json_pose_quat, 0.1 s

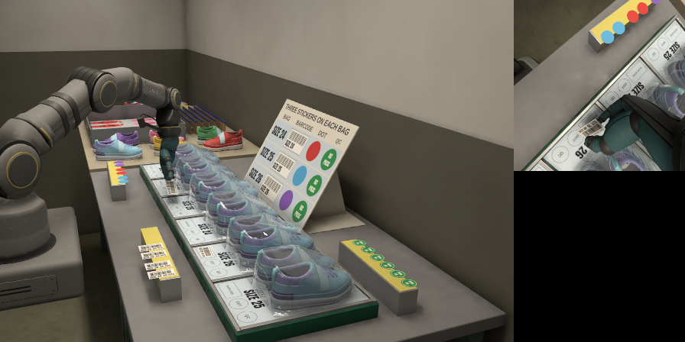R 426 316 64, -3 -76 -64, 3 64 -76, 12, tips 12 22 104, 12 56 105, 6 37 62. Base. Camera 162 -991 505, 35 89 -30, 93 -36 1
{"arm": {"position": [0.426, 0.316, 0.064], "rotation": [0.009, -0.022, -0.907, 0.421], "gripper": 0.012, "thumb": [0.012, 0.022, 0.104], "index": [0.012, 0.056, 0.105], "middle": [0.006, 0.037, 0.062]}, "base": [0.000, 0.000, 0.000]}

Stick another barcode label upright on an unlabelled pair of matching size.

{"arm": {"position": [0.427, 0.315, 0.057], "gripper": 0.011, "index": [0.013, 0.056, 0.105], "middle": [0.005, 0.037, 0.062]}}
